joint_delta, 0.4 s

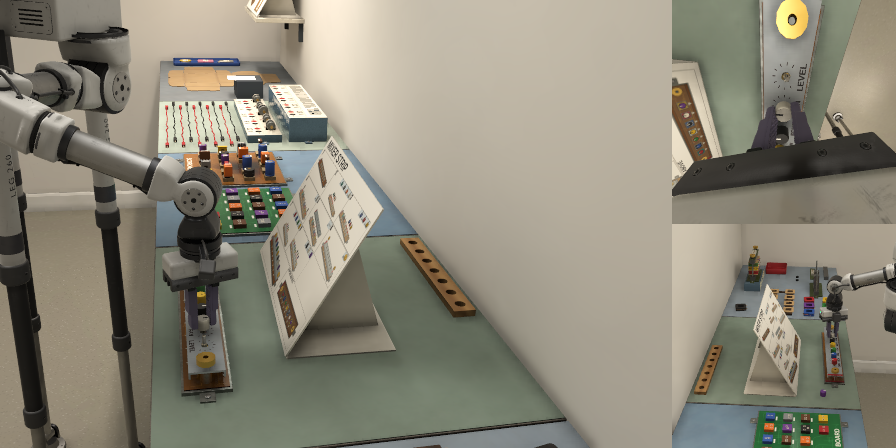R joints 89 99 -108 108 -86 70 59, 615 -285 64, 0 1 -100, -66 -75 0, 20. Torso joints 679. Base. Camera 1119 -1194 670, -27 88 -39, 95 31 4

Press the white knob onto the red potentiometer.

R494490488492491493500480 B500500500
